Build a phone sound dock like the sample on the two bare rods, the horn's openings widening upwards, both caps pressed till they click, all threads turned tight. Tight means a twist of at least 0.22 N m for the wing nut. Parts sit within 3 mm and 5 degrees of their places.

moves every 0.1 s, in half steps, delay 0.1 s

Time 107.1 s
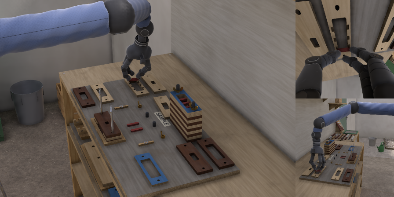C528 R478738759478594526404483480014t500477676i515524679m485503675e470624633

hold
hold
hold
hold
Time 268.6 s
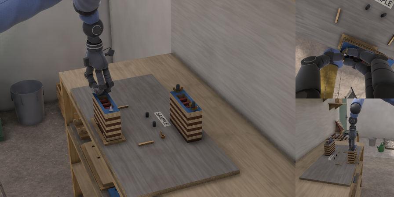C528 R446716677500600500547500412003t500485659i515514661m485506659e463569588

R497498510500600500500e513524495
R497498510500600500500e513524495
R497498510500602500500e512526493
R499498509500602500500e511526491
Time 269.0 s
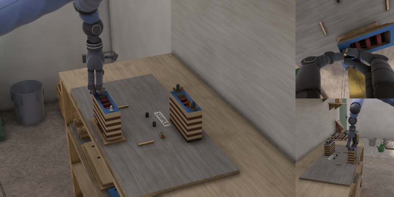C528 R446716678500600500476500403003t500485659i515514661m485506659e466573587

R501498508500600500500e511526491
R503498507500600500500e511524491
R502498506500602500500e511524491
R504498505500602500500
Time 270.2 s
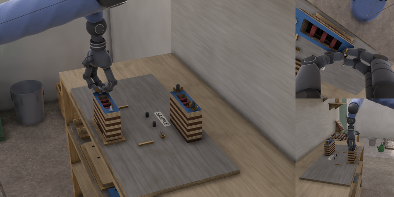C528 R449716679500600500436500577003t500485659i515514661m485507659e471587582

R500498494500602500500
R500498494500602500500e506520483
R498498494500600500500
R497498493500600500500e505520485
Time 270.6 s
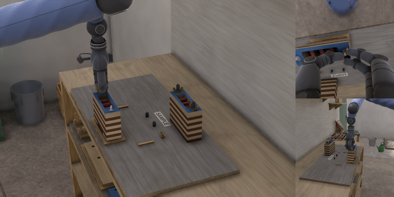C528 R450716678500600500504500600003t500485659i515514661m485507659e472591579

R495498493502600499500e504518483
R496498495502598499500e505520485
R495498498500580500500
R497498499500544500500
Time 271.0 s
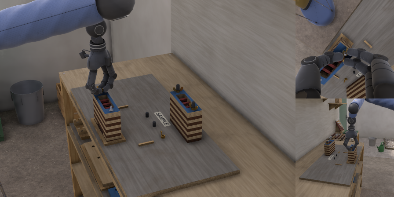C528 R449716677500600500568500574003t500485659i515514661m485507659e473594577

hold
hold
Rt500503499i500494497
R499498503t500501500i500498499m500499500
R499488503t500499500i500501500m500501500e495482498
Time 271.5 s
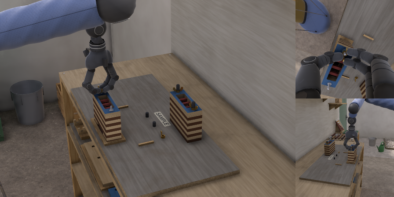C528 R449716677500600500576500565003t500484659i515514661m485507659e473594577

R499478503500496500500t500498500i500503500m500502500e489464500
R496472506500488500500t500497499i500504500m500504500e484448504
R494472507500474500500t500496499i500505500m500505500e486458503
R492480507500444500500m500510501e491474504
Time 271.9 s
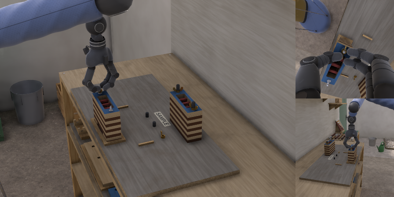C528 R449712677500600500572500569008t500482659i515516661m485509659e470585578

R496490506500416500500e494484502
R498496505499402498500e494484507
R495498504499400498500i500500499m500503500
R493498503498400501500e496488506
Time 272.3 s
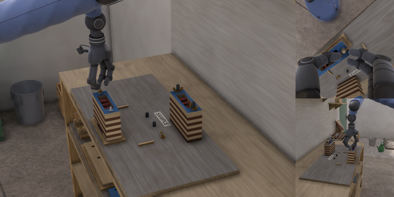C528 R449710678500600500520500598017t500479659i515519661m485518660e469581580

R493496503500404500500t500501500m500501500e494484502
R494496502500406500500e498494501
R495498498499406498500
R495500498499402498500
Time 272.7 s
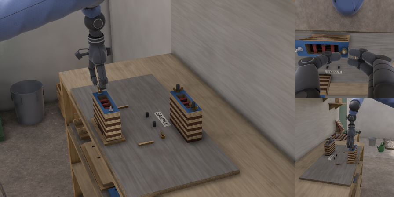C528 R448710678500600500453500588017t500480659i515519660m485519660e468579581

R495498498499400498500
R497498497500400500500
R499496498500400500500e494486496
R501496497500402500500
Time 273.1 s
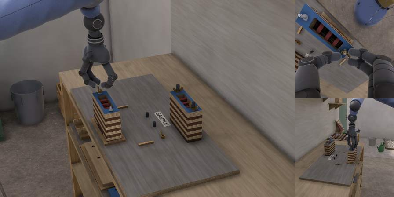C528 R448710677500600500406500535016t500480659i515519660m485519660e467576581

R501496497499404498500e492482501
R502498499499404498500
R503498501500404500500e493484503
R503498501500404500500
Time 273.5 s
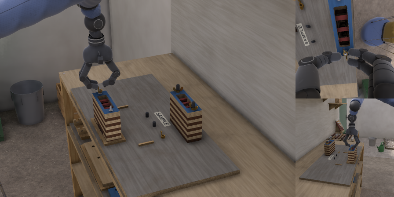C528 R449710677500600500406500465016t500480659i515519660m485519660e465572582

R502496504500402500500
R500498506499400498500e493484509
R500498506499400498500
R499496509500400500500e490480513
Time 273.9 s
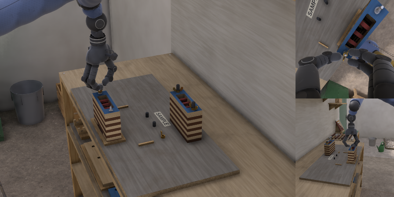C528 R450710677500600500452500412016t500480659i515519660m485519660e463568584

R499496509500400500500e490480513
R497498508500400500500e491482515
R496498506500400500500
R496498506502400499500e490482513
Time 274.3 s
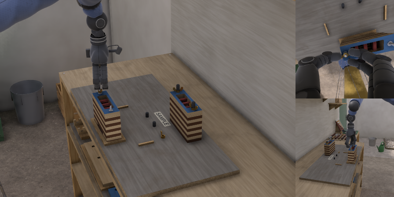C528 R450710679499600499522500403016t500480659i515519660m485519660e461564588

R494498507502400499500
R492498507499400498500
R491496506499400498500e488482518
R491496506500400500500e486478514
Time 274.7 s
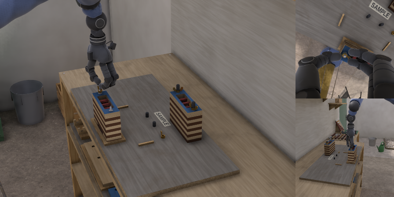C528 R449710680500600500582500442016t500480659i515519660m485519660e458559592

R490498502500400500500e487480512
R490500502500400500500e488484513
R492508501500418500500e495492513
R494522500500456500500
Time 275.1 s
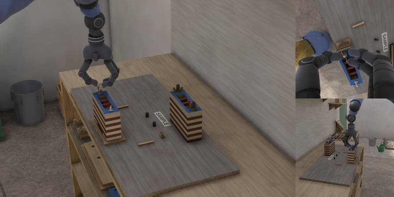C528 R448711680500600500599500510016t500480659i515519660m485519660e455555595

R496526502
hold
hold
hold
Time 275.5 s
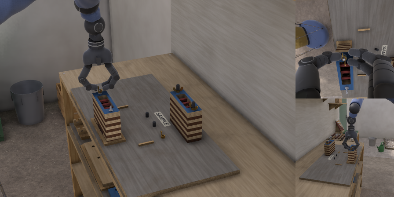C528 R448715680500600500598500522016t500480659i515519660m485519660e457557597

hold
hold
R500500500500542500500
R504500498500582500500e517524482
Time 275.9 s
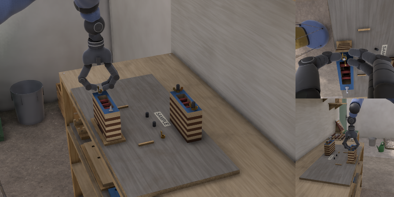C528 R448715680500600500598500519016t500480659i515519660m485519660e457558596

R506500498500600500500
R504498498500602500500e516526481
R504500498500602500500
R504498498500602500500
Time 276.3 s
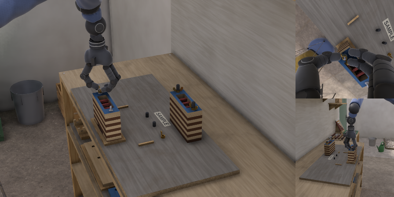C528 R449715680500600500586500449017t500479659i515519660m485519660e460563592

R503498497500602500500e516526481
R500498496500602500500t500501499
R498498496500602500500
R498498494500602500500e511526480
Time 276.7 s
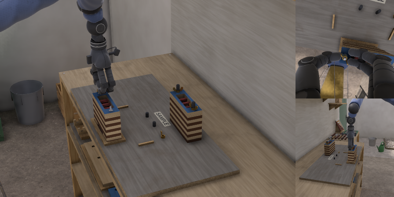C528 R450715679500600500530500404017t500479659i515519660m485520660e463568588

R496498495500602500500
R494498496500600500500m500499500
R494498496500600500500e511524485
R492498497500598500500
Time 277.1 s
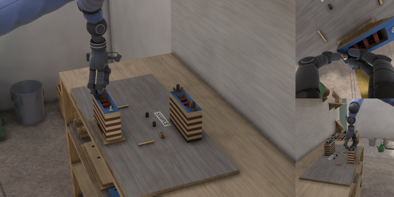C528 R450715677500600501458500409017t500480658i515519660m485520660e465573584

R492498497498598501500m500498499e509520490
R491498499498598501500
R491498499500598500500e508520493
R489500500500596500500m500497499
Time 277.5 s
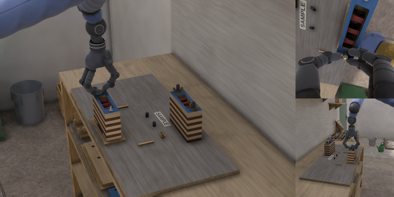C528 R449715676500600500409500459017t500480658i515519660m485520660e467576582

R490498502500596500500
R493498503500598500500e510524492
R493498503500598500500t500499500e509520494
R491498506500598500500e509520494
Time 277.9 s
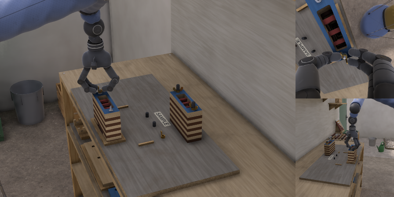C528 R447715676500600500404500528016t500480658i515519660m485519660e469580581

R493498505500598500500e507522497
R494498507501598502500e507522495
R494498507501598502500t500501500e507522497
R496498506500598500500e508522499
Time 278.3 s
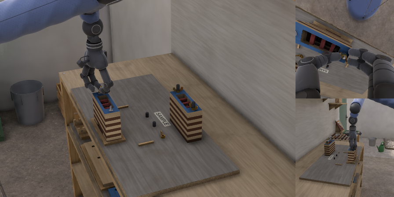C528 R446715678500600500445500584017t500479658i515519660m485518660e470584581

R497498508500598500500
R497498508500598500500m500499499e507522497
R497498508500600500500t500501500
R497498508500602500500m500500499e506520500
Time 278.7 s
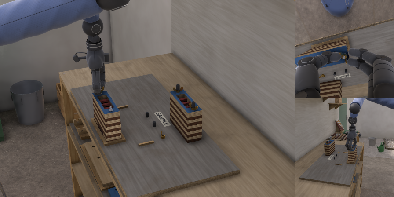C528 R446715679500600500514500599017t500479659i515519660m485518660e471588582

R499498507500602500500m500501500
R500496506500576500500m500501501
R497492503500504500500e500498494
R495486498500434500500e493480494
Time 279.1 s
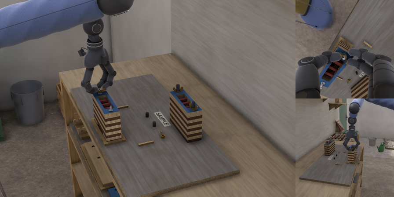C528 R447715680500600500567500574017t500479659i515519660m485519660e472590582

R494482496500402500500t500502499e492474490
R494484496500398500500t500500499e493480492
R496486495499400498500e493478492
R498488494499400498500t500499500e493480492
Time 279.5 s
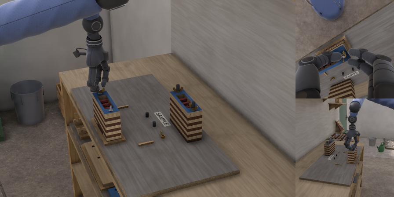C528 R446712679500600500505500600016t500480658i515519660m485519660e470584581

R498486494500402500500e492480490
R500490496500402500500e493482492
R500496496500402500500e494486496
R501498497499402498500
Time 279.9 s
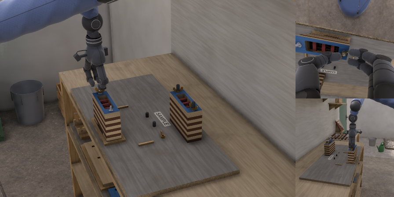C528 R446711677500600500438500579017t500479658i515519660m485519660e468580580

R501496497499404498500
R503498497499404498500e494486496
R504498498500404500500
R503498501500402500500e493484503
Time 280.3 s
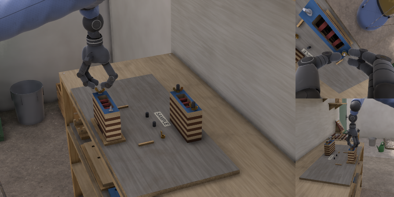C528 R448711676500600500402500520017t500479658i515519660m485519660e467577580

R503498501499402498500
R503496503499402498500
R503498503499404498500e494486507
R504498505500404500500
